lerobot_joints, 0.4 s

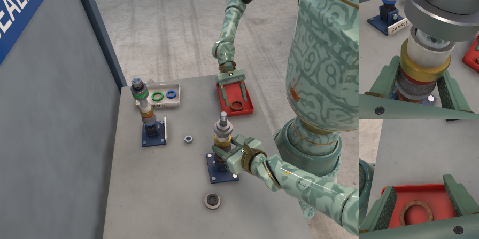R joints 46 60 -81 117 -96 42 -72, 315 -120 833, -6 75 -66, 100 8 0, 66. L joints 93 57 -131 116 84 13 157, 438 125 914, 39 -81 -44, -90 -44 0, 50. Torso joints 341. Base. Camera 564 537 1562, -1 -65 -76, -98 15 -12
{"right_j1.pos": 46.0, "right_j2.pos": 60.1, "right_j3.pos": -80.9, "right_j4.pos": 116.9, "right_j5.pos": -96.3, "right_j6.pos": 41.5, "right_j7.pos": -71.8, "right_grip.pos": 60, "left_j1.pos": 93.2, "left_j2.pos": 56.8, "left_j3.pos": -130.6, "left_j4.pos": 116.5, "left_j5.pos": 84.1, "left_j6.pos": 13.5, "left_j7.pos": 156.8, "left_grip.pos": 45, "t1.pos": 341.0, "forward.pos": 0.0, "left.pos": 0.0, "turn_left.pos": 0.0}

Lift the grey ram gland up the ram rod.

{"right_j1.pos": 54.0, "right_j2.pos": 42.9, "right_j3.pos": -82.2, "right_j4.pos": 107.7, "right_j5.pos": -103.2, "right_j6.pos": 44.9, "right_j7.pos": -59.5, "right_grip.pos": 60, "left_j1.pos": 104.4, "left_j2.pos": 62.4, "left_j3.pos": -130.6, "left_j4.pos": 125.0, "left_j5.pos": 97.2, "left_j6.pos": 5.2, "left_j7.pos": 153.2, "left_grip.pos": 36, "t1.pos": 342.6, "forward.pos": -0.1, "left.pos": 0.0, "turn_left.pos": 0.0}
